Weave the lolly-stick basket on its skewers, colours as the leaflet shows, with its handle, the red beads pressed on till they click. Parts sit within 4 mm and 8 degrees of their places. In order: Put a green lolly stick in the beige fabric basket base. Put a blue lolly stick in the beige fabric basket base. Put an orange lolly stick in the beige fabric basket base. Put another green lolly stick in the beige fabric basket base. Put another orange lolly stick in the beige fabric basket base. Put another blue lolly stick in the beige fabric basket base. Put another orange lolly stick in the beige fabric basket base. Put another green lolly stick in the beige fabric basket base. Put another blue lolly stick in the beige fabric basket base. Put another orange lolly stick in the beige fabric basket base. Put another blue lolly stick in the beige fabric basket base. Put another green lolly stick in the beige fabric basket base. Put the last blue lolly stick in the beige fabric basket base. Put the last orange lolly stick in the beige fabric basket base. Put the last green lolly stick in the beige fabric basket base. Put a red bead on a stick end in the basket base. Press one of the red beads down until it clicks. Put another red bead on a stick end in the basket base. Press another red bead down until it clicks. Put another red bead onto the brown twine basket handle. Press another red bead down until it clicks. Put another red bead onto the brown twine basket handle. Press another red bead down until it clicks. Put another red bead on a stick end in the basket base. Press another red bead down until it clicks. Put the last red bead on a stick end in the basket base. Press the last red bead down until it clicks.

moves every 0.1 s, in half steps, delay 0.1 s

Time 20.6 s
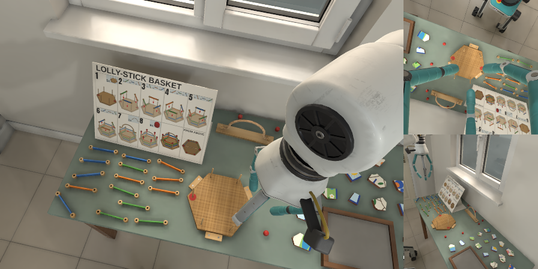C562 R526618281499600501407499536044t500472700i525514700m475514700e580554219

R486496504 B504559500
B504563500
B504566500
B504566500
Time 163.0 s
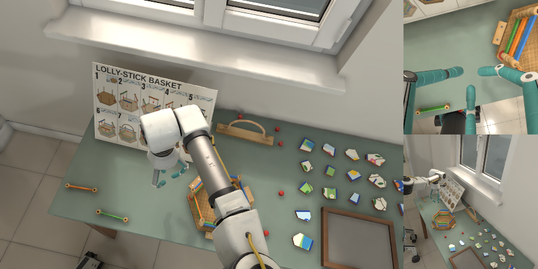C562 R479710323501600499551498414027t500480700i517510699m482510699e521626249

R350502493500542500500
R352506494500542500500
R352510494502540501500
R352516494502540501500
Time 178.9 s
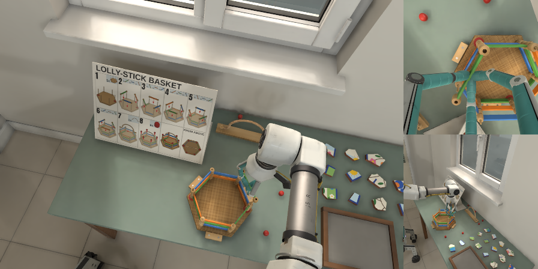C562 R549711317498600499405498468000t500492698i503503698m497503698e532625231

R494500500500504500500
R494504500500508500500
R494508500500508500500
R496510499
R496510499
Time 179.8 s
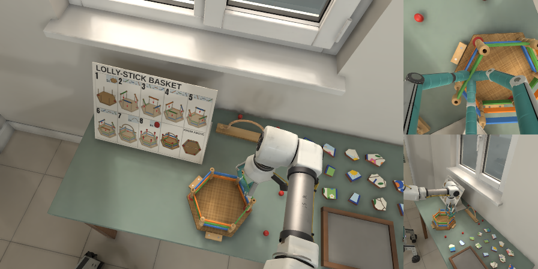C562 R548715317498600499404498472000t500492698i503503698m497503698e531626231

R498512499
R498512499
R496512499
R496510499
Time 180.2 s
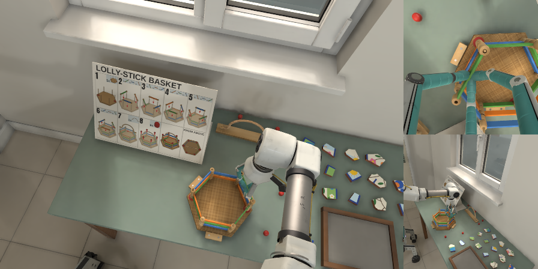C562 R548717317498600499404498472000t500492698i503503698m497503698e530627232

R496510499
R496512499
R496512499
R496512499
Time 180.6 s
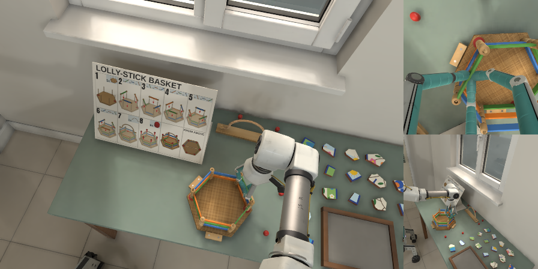C562 R548720317498600499404498472000t500492698i503503698m497503698e529628232

R496512499
hold
hold
hold
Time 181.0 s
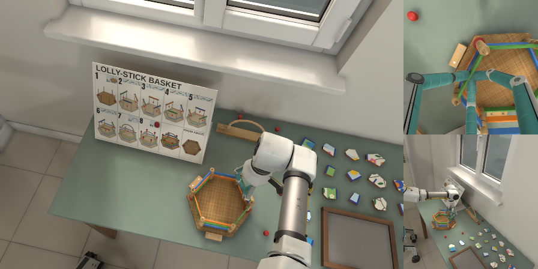C562 R548722317498600499404498472000t500492698i503503698m497503698e529629233

hold
R498498499t500515494i481488490m519489491
R498500499t500501500i500500501m500500501
R498498499t500499500i501500500m499500500
Rt500499500i501500500m499500500
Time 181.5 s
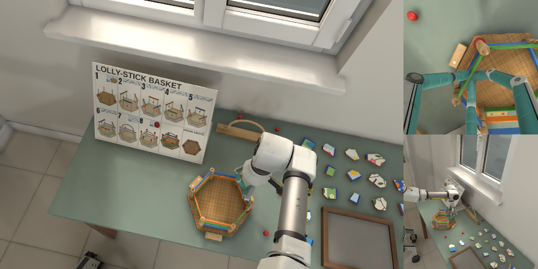C562 R548722317498600499404498472003t500490698i505504699m495505699e529629233

R498496499t500499499i501500499m499500499
R497492497t500498499i502501499m498500499
R497480497t500490500i511506499m491504500
R497468497t500489501i512506500m490505501
R498450499t500493502i508504501
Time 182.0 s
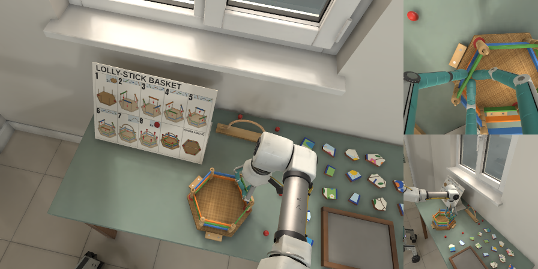C562 R548721317498600499404498472018t500482698i512508698m489507698e529628232

R498438499t500500501m496502501
R498436499
R496444499
R496462499
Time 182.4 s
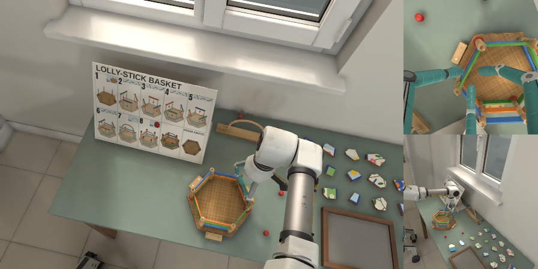C562 R548712317498600499404498472027t500480699i517510699m483510699e532625231

hold
hold
hold
hold
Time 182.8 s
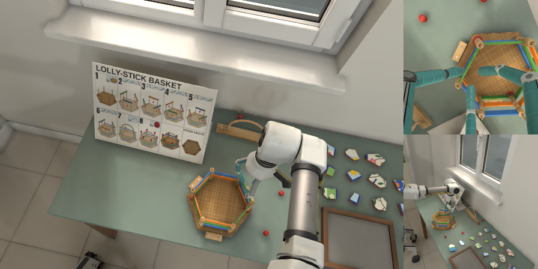C562 R548709317498600499404498472027t500480699i517510699m483510699e532624231

hold
B501494500
B503484500
B505471500
B507460500
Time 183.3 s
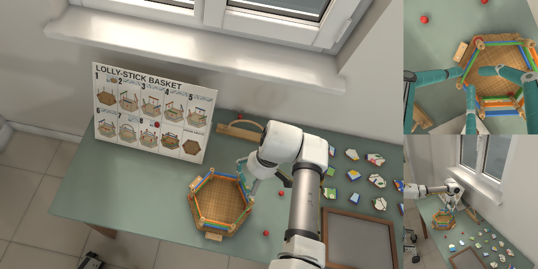C562 R551708317499600499404499472027t500480699i517510699m483510699e538624229

B508451500
B510445500
B510442500
B511442500
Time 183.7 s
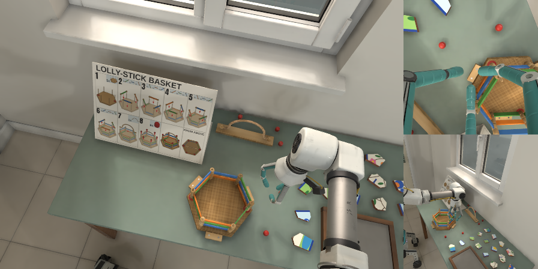C562 R574708312498600499404498472027t500480699i517510699m483510699e561624225

B510444500
B509448500
B508454500
B507462500
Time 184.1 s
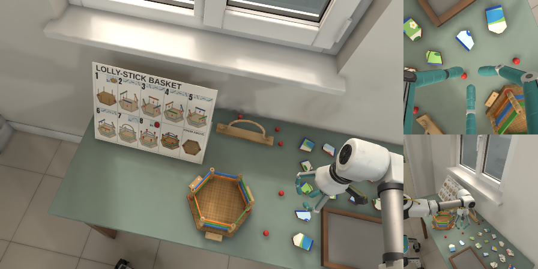C562 R598709307498600499404498472027t500480699i517510699m483510699e583624220

B505473500
B503485500
B504495500
B514499500
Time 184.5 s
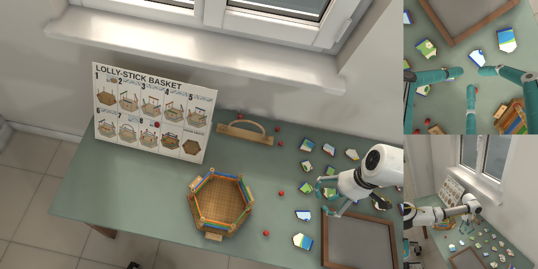C562 R608709306498600499404498472027t500480699i517510699m483510699e591624220

B529499500
B543497500
B551495500
B553495501
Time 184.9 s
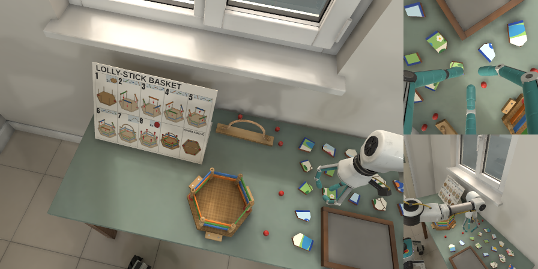C562 R612708319499600499404498472027t500480699i517510699m483510699e597624235

B548496501
B537498500
B521499500
hold
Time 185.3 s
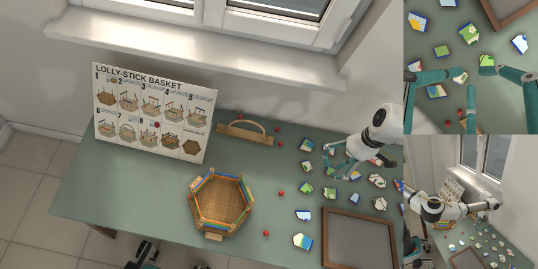C562 R621709335498600499404498472027t500480699i517510699m483510699e605624248

hold
hold
hold
hold
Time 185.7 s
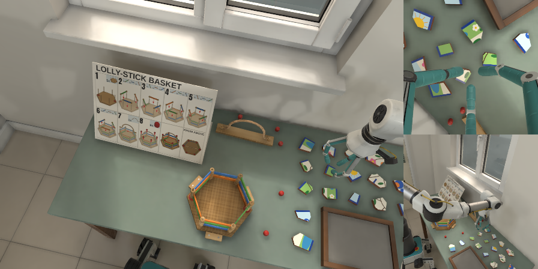C562 R621708335498600499404498472027t500480699i517510699m483510699e605624249

hold
hold
R482498509t500497500i503501500m497502500
R464498519500504500500
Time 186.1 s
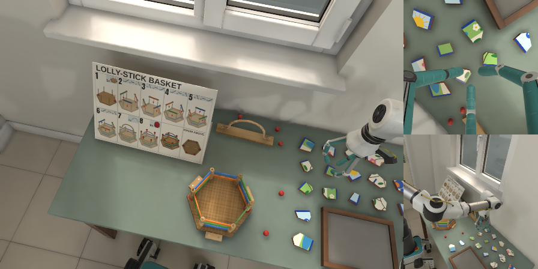C562 R621709336498600499404498472028t500480699i517510699m483510699e604624249

R442496533503514499500
R428496543505524498500i501501500m499500500
R418496548507534498500
R416498549509540499500
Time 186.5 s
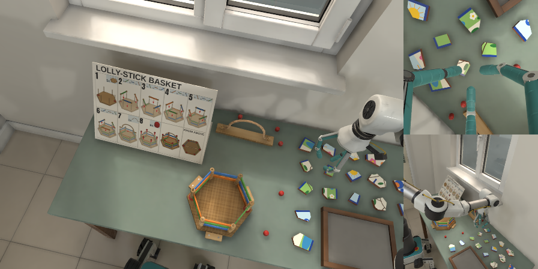C562 R612709341499600501402499480034t500477699i520512699m480512699e602626252

R414496549508544501500
R414496549508544501500
R414496549508544501500
R413498551510544501500
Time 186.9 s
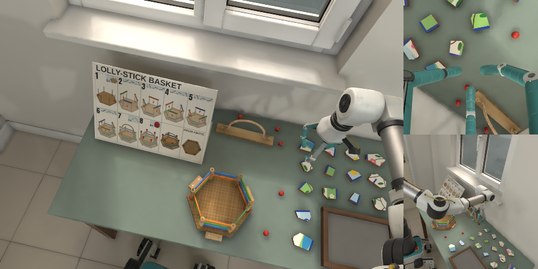C562 R599708350500600505400499504034t500477699i520512699m480512699e599628257

R413498551510546501500
R415498551510546501500
R413498551510546501500
R415498551510546501500
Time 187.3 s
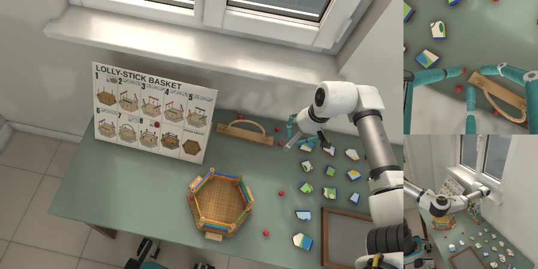C562 R586709358501599511404498529034t500477699i520512699m480512699e594631263

R413498551511546504500
R413500551511544504500
R413500551511544506500
R415502551511542506500
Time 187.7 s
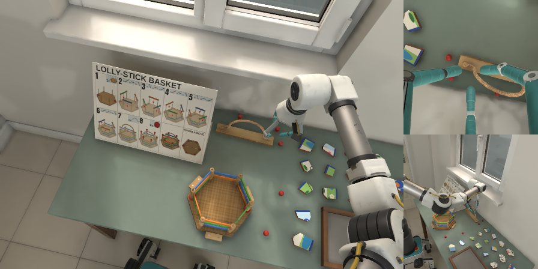C562 R572709367503599516415494552034t500477699i520512699m480512699e588634269

R417502550509536503500
R423504546508526503500
R438508538504516501500
R459512526
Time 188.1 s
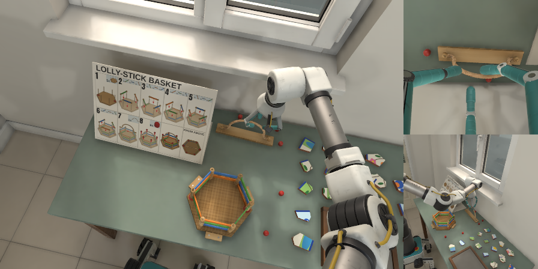C562 R560710376504598520426490566034t500477699i520512699m480512699e580636276

R478510516
R490504505
hold
hold
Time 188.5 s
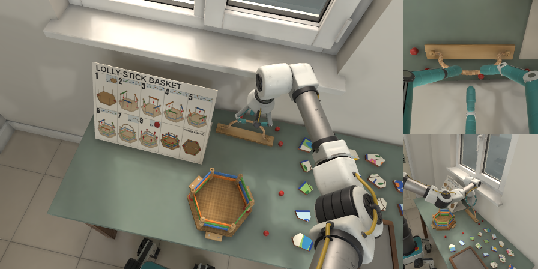C562 R556711379504598520428489568034t500477699i520512699m480512699e578636278

R500518500502500501500t500502500i498499500m502499500
R503538503t500507500i493496500m507496500
R502552505t500511500i490494500m510494500
R501550509502500501500t500511500i490494500m510494500
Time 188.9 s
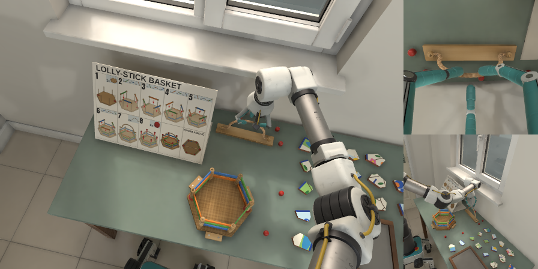C562 R556716379504598520428489568019t500484699i514508699m486508699e577638278

R499538508t500504499i494497498m506497498
R498528506t500513495i483490492m518490492
R497516503t500525490i470482484m531482484
R498510499t500526489i469482483m531482483
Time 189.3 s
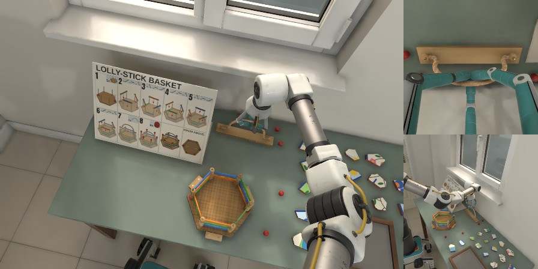C562 R557722380503598521428488568000t500495697i504502696m496502696e575640279

R498502499t500495503i504503503m496503503
R499498497t500505499i491496498m509495497
R499492497t500497502i503502502m496502502
R499490497
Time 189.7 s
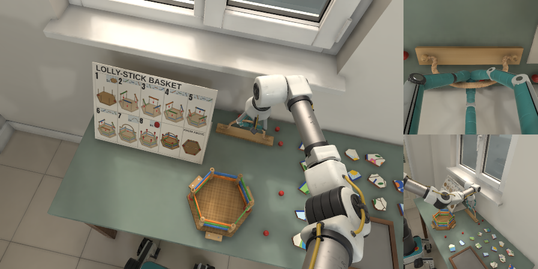C562 R557723380503598521428488568000t500493698i505502698m495503698e575640278

R497486497i502502501
R497482497
R497478497
R497476497
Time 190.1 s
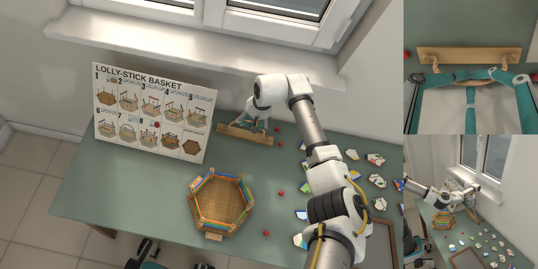C562 R557720380504598521428488568004t500492699i507504699m492504699e575639278

R497472497
R496466499
R496458499
R497448497
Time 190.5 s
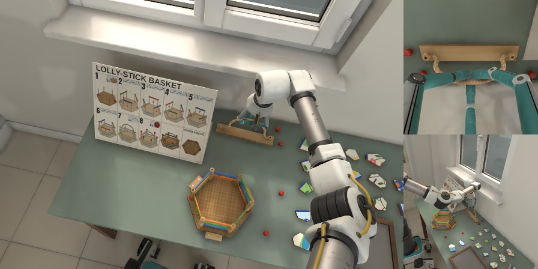C562 R557716380503598521428488568005t500491699i507504699m492504699e577638278

R494430487
R490414473
R482408454500494500500
R475414437501484498500
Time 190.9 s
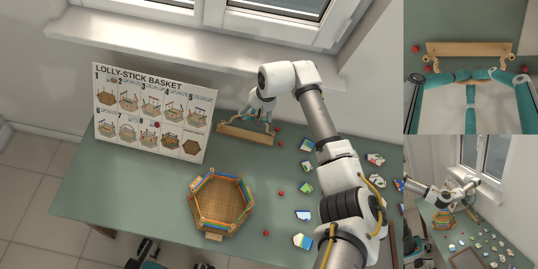C562 R555704377503598521427488568005t500491699i507504699m492504699e581634276

R476434439501472498500
R481456449503460499500
R487474464502454501500
R489482471502450501500
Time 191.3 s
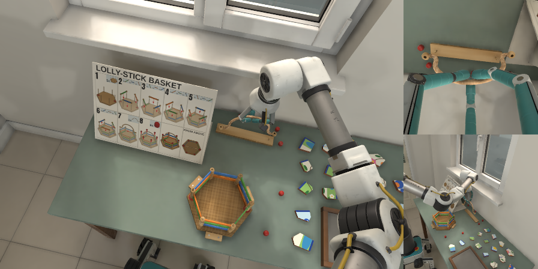C562 R552695368500597523416487553005t500491699i507504699m492504699e588633270

R490484473503450499500
R490486473503450499500
R489488475503450497500
R489488475503448497500
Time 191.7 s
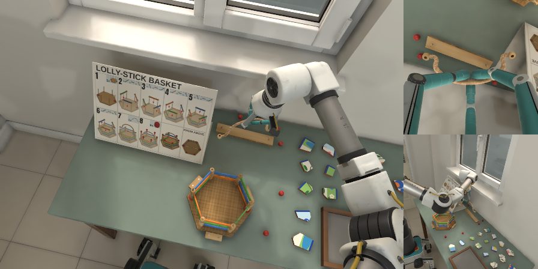C562 R551693364494597524405487527005t500491699i507504699m492504699e592632266

R489488475501448496500
R489488475501448496500
R489488475503450499500
R491490476503450497500
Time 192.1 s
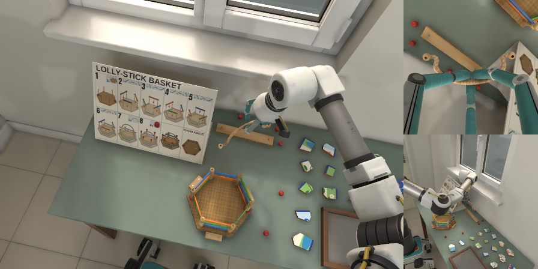C562 R549692361489597523401489499005t500491699i507504699m492504699e594630264

R489490475503450497500
R489490475503450497500
R489490475503450497500
R489492475501450496500
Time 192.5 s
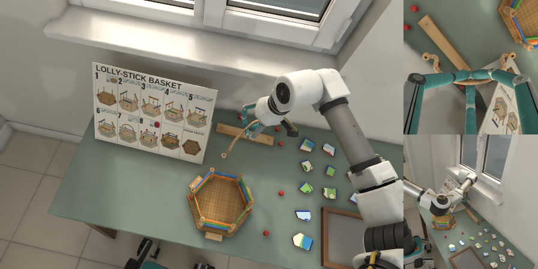C562 R548691357485597521405491471005t500491699i507504699m492504699e596630261

R489492475501448496500
R489492477502452494500
R491494482501464496500
hold
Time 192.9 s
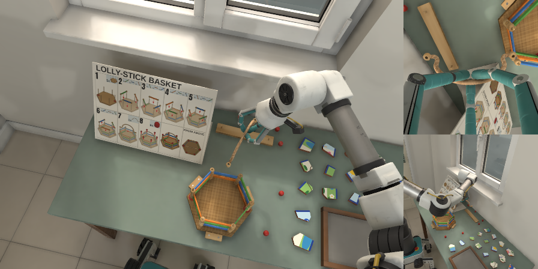C562 R546690353482597518416494447005t500491699i507504699m492504699e597629260

hold
hold
hold
hold
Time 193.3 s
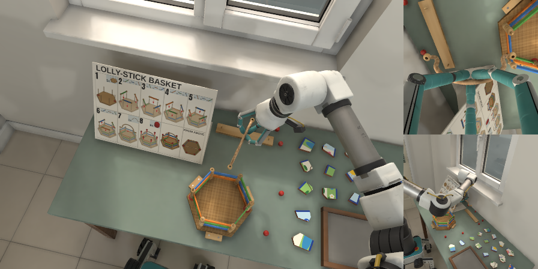C562 R546690352482597517417494444005t500491699i507504699m492504699e597628260

R494494492501486498500
R491494484502470494500
R489492477504456493500
R488494475504452493500
